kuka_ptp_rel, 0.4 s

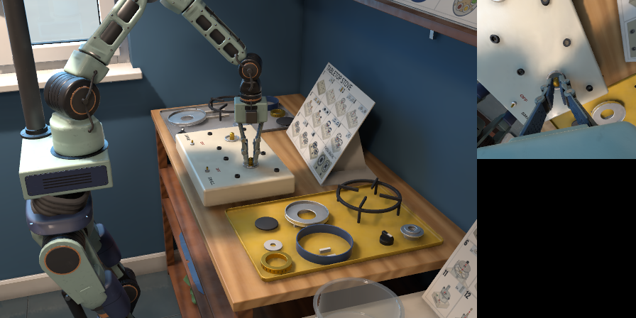R joints -29 42 -34 104 32 44 84, 521 32 929, 0 0 -100, 96 -27 0, 14. Torso joints 415. Base. Camera 47 -1409 1667, 26 86 -44, 96 -29 -1

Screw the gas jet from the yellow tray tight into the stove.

PTP_REL {A1 -6.90, A2 4.04, A3 -10.05, A4 -0.03, A5 9.74, A6 4.03, A7 40.69}
GRIP(0.0)
